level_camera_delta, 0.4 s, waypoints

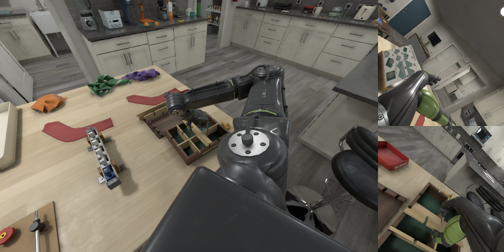R 33 501 465, 0 100 0, 83 0 56, 43, tips 15 18 125, 24 75 126, 7 77 125, -10 40 66, -21 39 59. L -483 56 63, -25 -8 96, 97 -2 25, 96, tips 15 12 123, 21 -106 124, 4 -106 125, -13 -107 122, -28 -104 102. Base. Head -57 46. Camera 586, 0 72 69, 100 0 0

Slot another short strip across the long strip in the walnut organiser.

R501519501499500500501t500500500i500500500m500500500r500500500l500500500 L500500500 B500500500
